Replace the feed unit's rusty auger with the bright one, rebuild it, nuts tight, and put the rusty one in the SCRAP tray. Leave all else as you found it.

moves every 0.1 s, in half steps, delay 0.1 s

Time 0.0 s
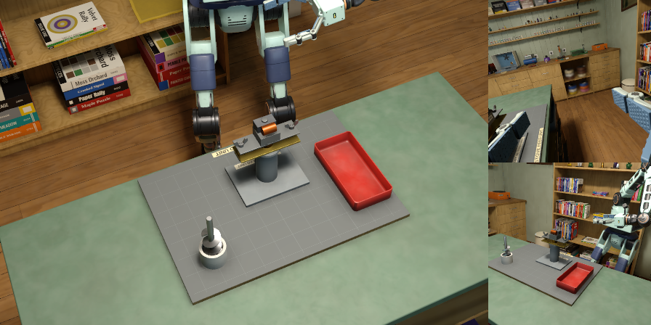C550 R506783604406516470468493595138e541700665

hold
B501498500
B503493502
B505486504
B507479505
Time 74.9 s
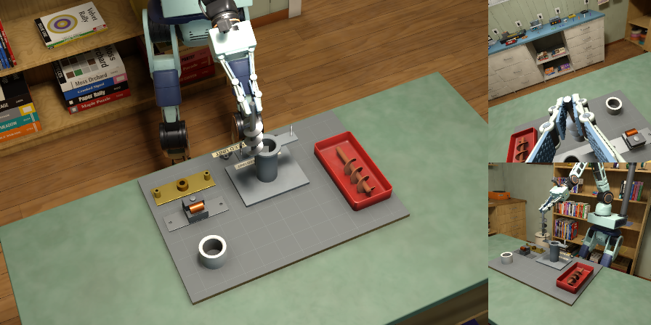C550 R494767518528551419406500467013e443678638

R531534553
R512542519
R503530503
R501510501
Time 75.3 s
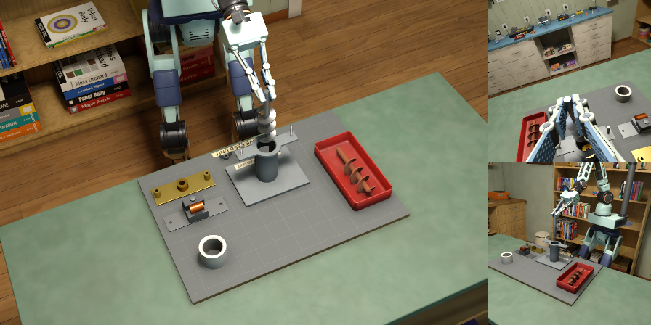C550 R499775527531551420407500464013e443678637

hold
hold
R496506501
R494516503
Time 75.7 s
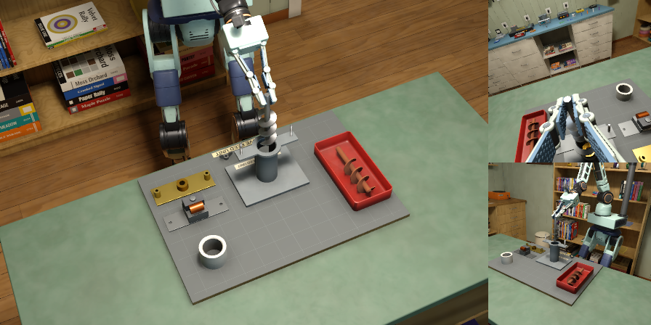C550 R499774527531551420407500464013e442679637

R497528503
R499540501
R500554500
R499568501
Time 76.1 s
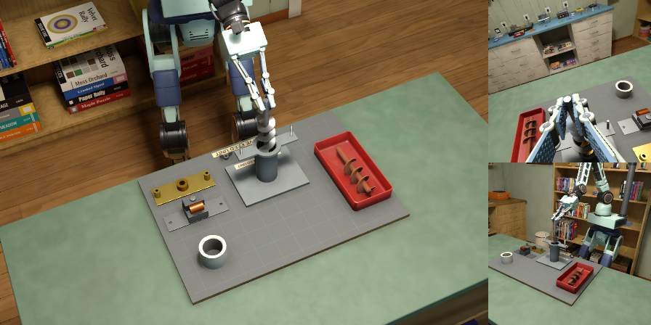C550 R498782527531551420407500464013e440683630

R499578501
R501580501
R501570501
R499556501
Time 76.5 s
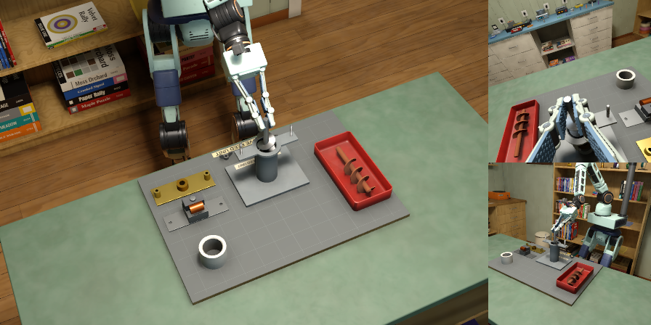C550 R499800527531551420407500464013e438693616

R499538501
R500524500
hold
R499504501
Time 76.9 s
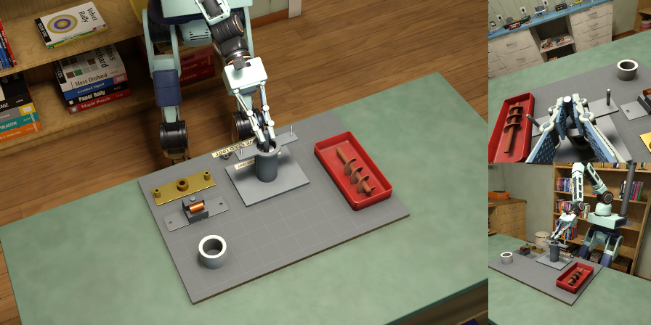C550 R499806527532551420407501464013e437697612

hold
hold
R500500500
hold
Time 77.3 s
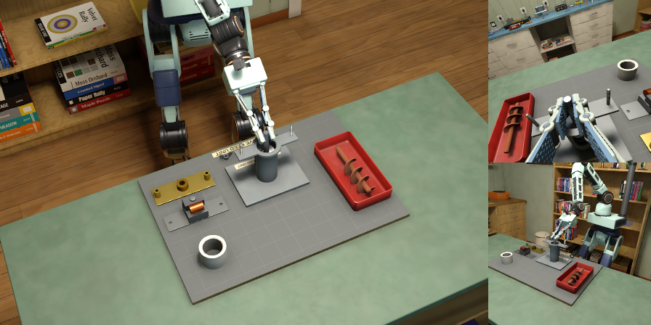C550 R499806527532551420407501464013e437697612

hold
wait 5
R500500500500500500532
hold
hold
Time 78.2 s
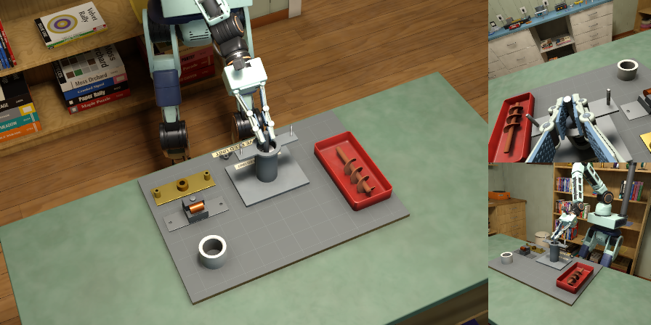C550 R498806527532551420407501464025e437698612

hold
hold
hold
hold
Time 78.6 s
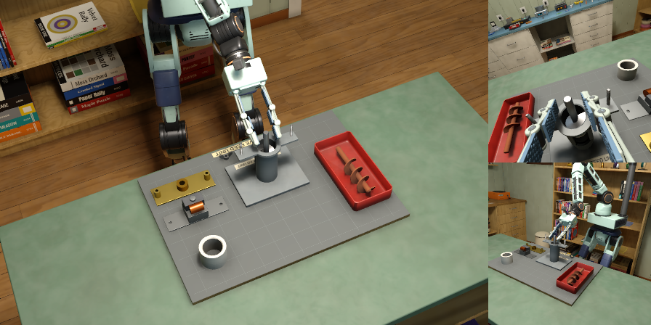C550 R499806527532551420407501464045e437697612

hold
hold
hold
hold
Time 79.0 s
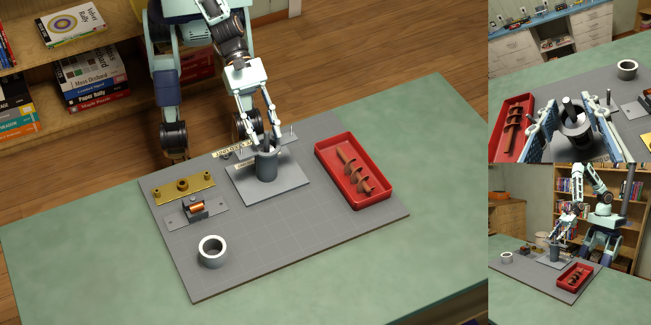C550 R499806527532551420407501464045e437697612

R493470519
R481442536501500501515
R457436536
R434454519503498500500e455460564
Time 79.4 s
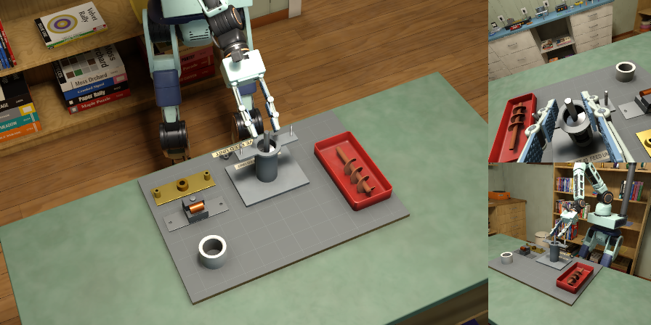C550 R494796533531551420407500464056e435688622

R409484498504498502500e414494542
R395502484504496502500e391520525
R392512478504496502500e395528521
R394516477504496502500e404532522
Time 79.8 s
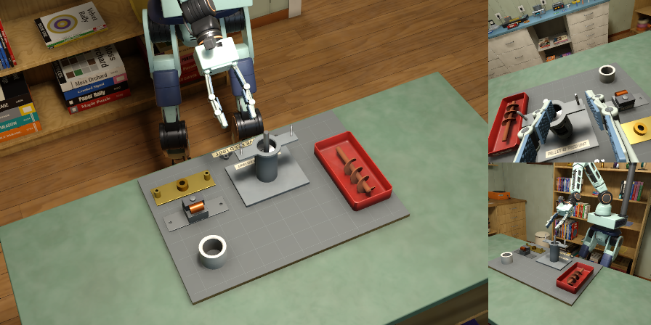C550 R473795531532555423408500462060e416690629

R398528482504496502500e407544516
R402544480503496500500e410556508
R419566484
R436584488501500501500
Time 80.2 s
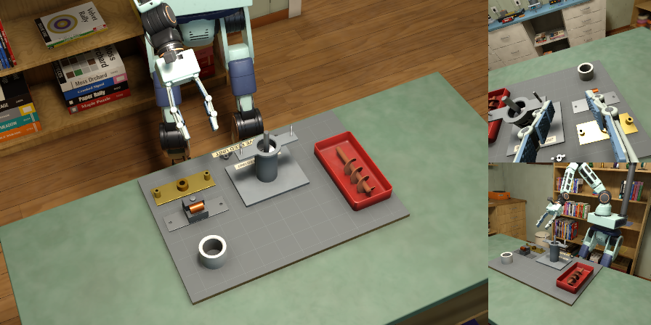C550 R454803527534557425409500459060e396702631

R451596490501500501500
R462598494
R472580496
R479556497
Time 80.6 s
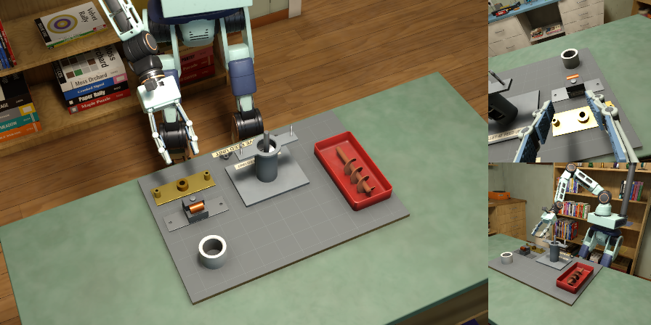C550 R443825525534557425409500459060e385720626

R490528498
hold
hold
hold
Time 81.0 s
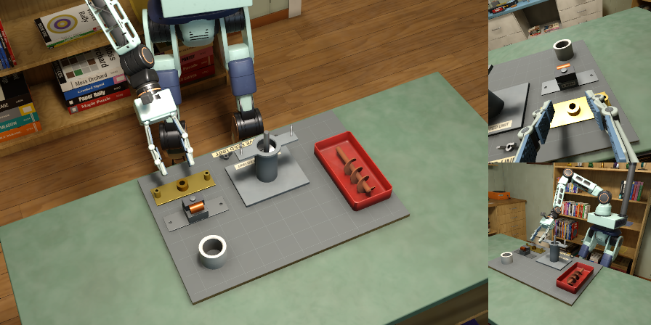C550 R442828525534557425409500459060e384723625

hold
R505524488
R510546478e512536462
R511552474e515538460
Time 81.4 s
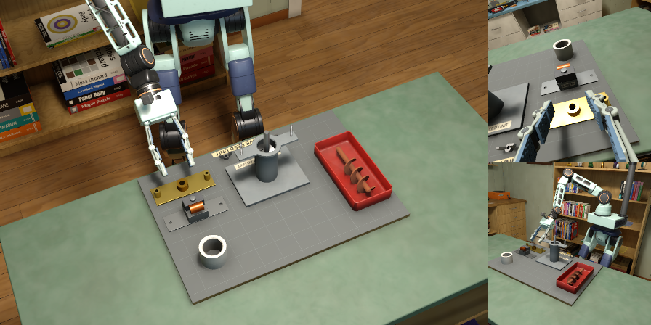C550 R443832523534557425409500459060e385727621

R510542481e510534469
R505524490501502501500e507520483
R502508496e503506495
Re501498499
